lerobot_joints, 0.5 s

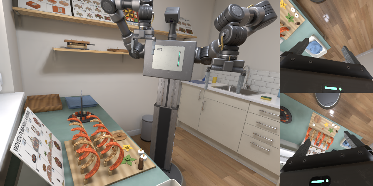R joints 139 20 -94 121 -75 46 -165, 362 -112 595, 1 0 -100, 0 100 0, 110. L joints 128 31 -128 94 -72 30 147, 545 307 472, 1 0 -100, 0 100 0, 110. Torso joints 875. Base. Camera 1270 187 598, -92 -30 -25, -33 94 7
{"right_j1.pos": 138.6, "right_j2.pos": 19.9, "right_j3.pos": -93.8, "right_j4.pos": 120.5, "right_j5.pos": -75.3, "right_j6.pos": 45.5, "right_j7.pos": -164.8, "right_grip.pos": 100, "left_j1.pos": 127.6, "left_j2.pos": 31.5, "left_j3.pos": -127.6, "left_j4.pos": 94.3, "left_j5.pos": -71.9, "left_j6.pos": 30.1, "left_j7.pos": 147.1, "left_grip.pos": 100, "t1.pos": 874.8, "forward.pos": 0.0, "left.pos": 0.0, "turn_left.pos": 0.0}

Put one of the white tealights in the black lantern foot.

{"right_j1.pos": 139.6, "right_j2.pos": 20.6, "right_j3.pos": -91.9, "right_j4.pos": 123.1, "right_j5.pos": -74.6, "right_j6.pos": 46.3, "right_j7.pos": -161.7, "right_grip.pos": 100, "left_j1.pos": 129.2, "left_j2.pos": 32.9, "left_j3.pos": -126.6, "left_j4.pos": 98.0, "left_j5.pos": -72.3, "left_j6.pos": 29.4, "left_j7.pos": 149.3, "left_grip.pos": 100, "t1.pos": 874.8, "forward.pos": 58.6, "left.pos": 0.0, "turn_left.pos": -0.4}
